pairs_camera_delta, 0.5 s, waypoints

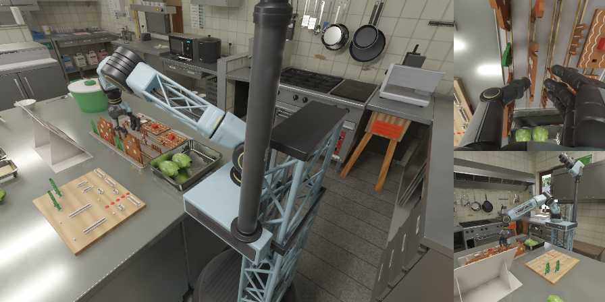R -571 -118 1309, 4 78 63, 62 -51 59, 26, tips 0 -9 174, 30 51 179, 0 40 178, -30 51 179. Base. Camera 794, 3 -82 -57

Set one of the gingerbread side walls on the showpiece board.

position x=+0 y=+0 z=+0 grip=-4 thumb thumb_x=+0 thumb_y=+0 thumb_z=+0 index index_x=+0 index_y=-14 index_z=+0 middle middle_x=+0 middle_y=-4 middle_z=+1 ring ring_x=+0 ring_y=-14 ring_z=+0 | base forward=+0 left=+0 turn_left=+0.0
